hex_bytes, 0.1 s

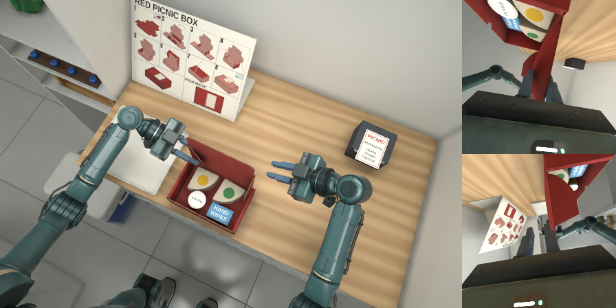R 113 753 228, -73 57 38, -42 7 -91, 21. L -96 806 283, 82 42 -39, 43 0 90, 24. Base. Camera 967, 0 94 34, 100 0 0

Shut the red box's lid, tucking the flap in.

7447E184283E8B77B3CE9800800800800800800CB0800800800
